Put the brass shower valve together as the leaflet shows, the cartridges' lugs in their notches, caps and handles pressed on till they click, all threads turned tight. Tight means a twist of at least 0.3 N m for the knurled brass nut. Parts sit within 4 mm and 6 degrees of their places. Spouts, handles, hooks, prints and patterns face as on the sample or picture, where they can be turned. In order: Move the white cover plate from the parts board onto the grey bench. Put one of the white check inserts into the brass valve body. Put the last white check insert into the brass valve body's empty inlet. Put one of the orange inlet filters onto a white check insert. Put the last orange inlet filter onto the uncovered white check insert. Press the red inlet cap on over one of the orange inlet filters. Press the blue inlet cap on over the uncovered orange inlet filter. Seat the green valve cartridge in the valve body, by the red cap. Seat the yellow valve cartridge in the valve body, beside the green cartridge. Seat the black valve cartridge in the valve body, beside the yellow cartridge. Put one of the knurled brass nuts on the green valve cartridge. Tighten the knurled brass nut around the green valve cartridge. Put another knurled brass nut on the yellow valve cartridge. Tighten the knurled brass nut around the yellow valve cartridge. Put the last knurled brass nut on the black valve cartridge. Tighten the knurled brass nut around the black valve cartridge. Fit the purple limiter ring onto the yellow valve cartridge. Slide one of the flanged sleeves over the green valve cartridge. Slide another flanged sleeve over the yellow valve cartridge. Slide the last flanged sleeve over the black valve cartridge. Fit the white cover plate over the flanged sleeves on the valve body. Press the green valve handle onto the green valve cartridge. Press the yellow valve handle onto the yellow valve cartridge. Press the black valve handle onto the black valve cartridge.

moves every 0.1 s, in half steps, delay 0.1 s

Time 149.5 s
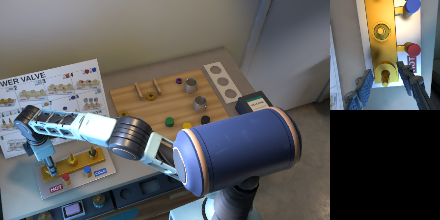C552 R410784396500600501563500422052e487687363

R500500500500406500500
R500500500500406500500
R500500500500408500500
R500500500499406498500
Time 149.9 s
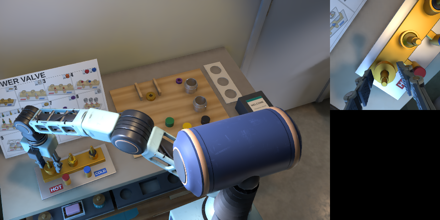C552 R410784395500600501598500483052e489686367

R499500498499410498500
R500502500500446500500
R500500500500482500500
hold
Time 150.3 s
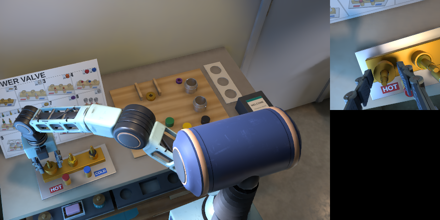C552 R410784396500600501591499540052e490686371

R500500500498500501480
hold
hold
hold
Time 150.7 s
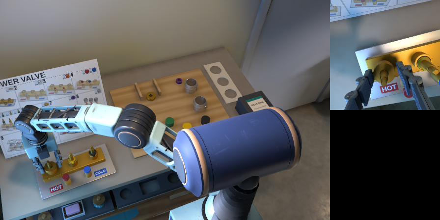C552 R410784396500600500591500542046e490686371

hold
hold
hold
hold
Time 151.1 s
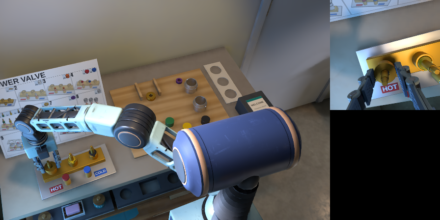C552 R410784395500600500591500542043e490686371

R503500501502544499500
R503500501502588499500
R503500501500608500500
R500500500500466500500
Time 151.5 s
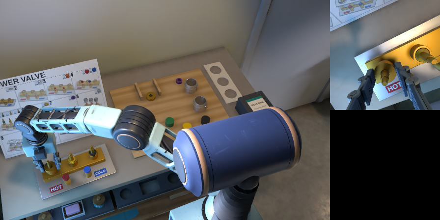C552 R410784395500600501599500513043e489686369

hold
hold
hold
hold
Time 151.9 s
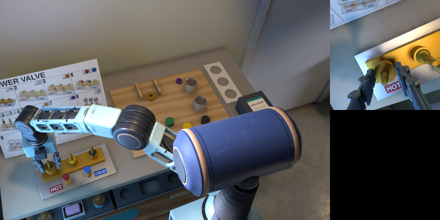C552 R410784395500600500596500527042e490686370

R500500500500504500500
R500500500500510500500
R500500500500514500500
R500500500500516500500
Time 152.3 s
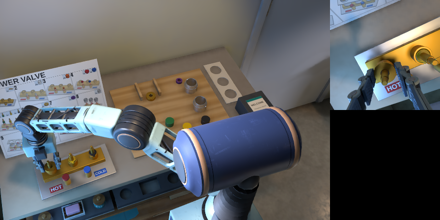C552 R410784395500600500597500524042e490686370

hold
hold
R500500500500504500513
hold
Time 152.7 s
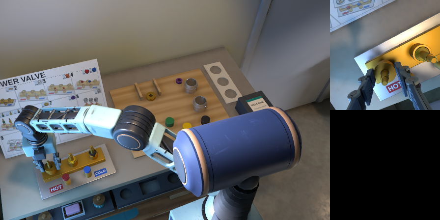C552 R410784395500600500598500520042e490686370

R500500500500504500500
hold
R500496500500500500505
R501482502500496500500
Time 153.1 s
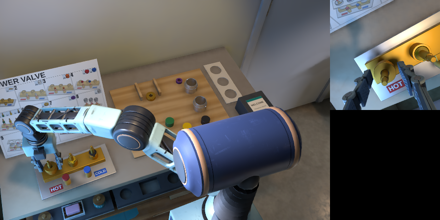C552 R410784395500600500598500518057e490686370

R502464504500492500500
R512440513500480500500
R526424526500470500500
R543430547500464500500
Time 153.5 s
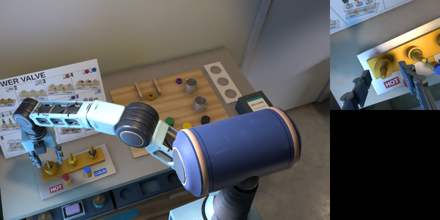C552 R411774397499600501596501529060e492683370

R558452563499462498500
R569474574499464498500
R573488578500468500500
R576494581500470500500
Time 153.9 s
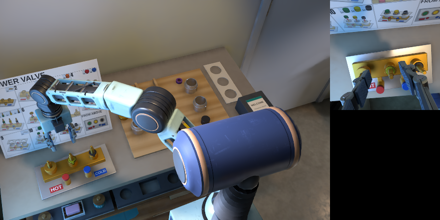C552 R425765411499600500585500553060e502674376

R577496583499470498500
R574498582499468498500
R575500584500468500500
R574502582502468499500
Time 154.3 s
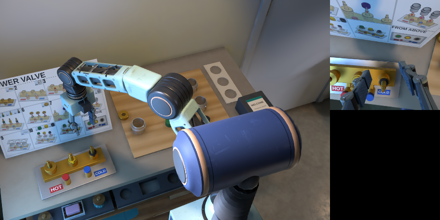C552 R441764429499600500570501572060e512669383

R574504580502468499500
R576508581499468498500
R576508581499468498500
R574512582502466499500
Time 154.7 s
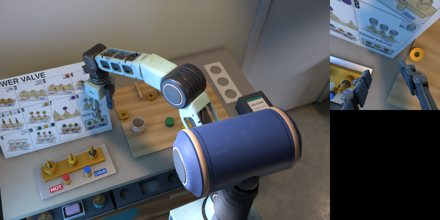C552 R458765447499600499551501586060e520667391

R573514578502466499500
R574516580500466500500
R574518582500466500500
R574520580502466499500
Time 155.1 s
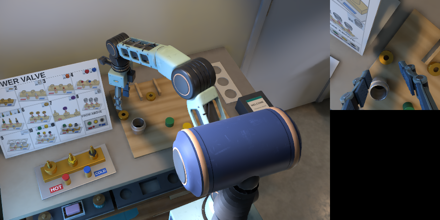C552 R474768464499600499527501596060e527669400

R574518580502466499500
R574520580502466499500
R574524580500466500500
R559540567500466500500
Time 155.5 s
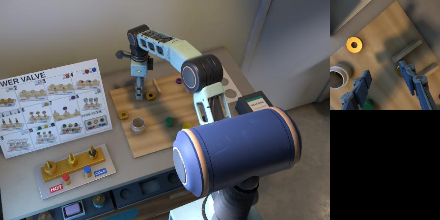C552 R490773481500600500502500600060e534675410

R550554553502466499500
R527554528502474499500
R508540510502484499500
R501522502502492499500
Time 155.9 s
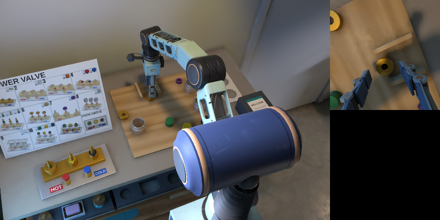C552 R499783491500600499480501598060e538683418

hold
hold
hold
R501510497
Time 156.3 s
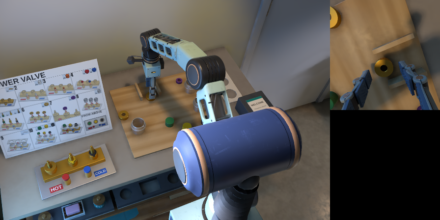C552 R499785491500600500478500598060e538683419

R503522497
R503530497
R502530499
R502522499
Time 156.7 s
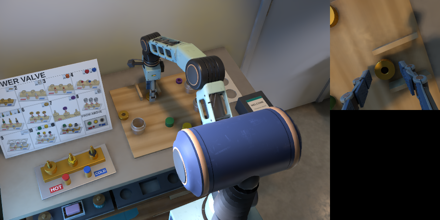C552 R500790490500600500478500598060e538684420

R500514500
R500506500
hold
hold
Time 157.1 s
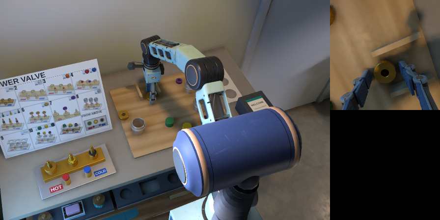C552 R500793490500600500478500598060e538686421

R500500500500500500472
hold
hold
hold
hold
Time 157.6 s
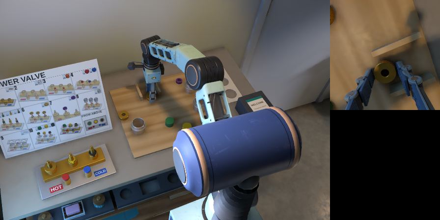C552 R500793490500600500478500598043e538686421

hold
hold
hold
hold
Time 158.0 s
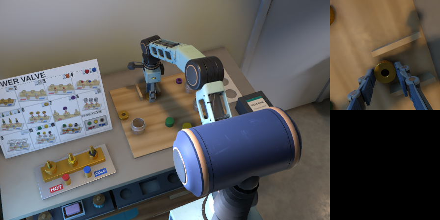C552 R500792490500600500478500598043e538686421

hold
R500484500500498500500
R499466498500492500500
R493440492501482502500
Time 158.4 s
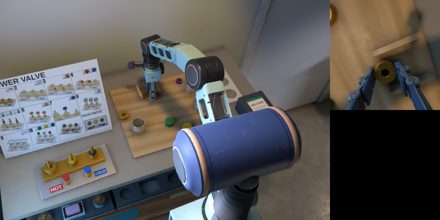C552 R500790490500600500477500597043e538685420

R486424482500470500500
R476426469500464500500
R464438454500464500500
R452454440499464498500
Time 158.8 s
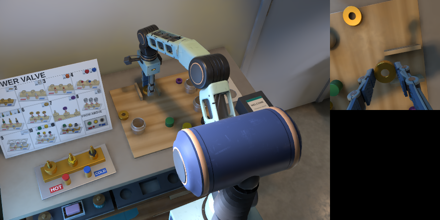C552 R496776485500600501456499590043e540678415

R441466429499462498500
R436474422500464500500
R435476419498464501500
R434478417498464501500
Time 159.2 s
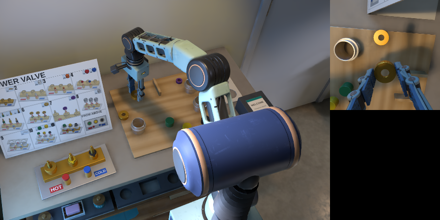C552 R483768470500600501433499574043e538671407

R435482419498464501500
R435484419500464500500
R435486419500464500500
R435490420498464501500
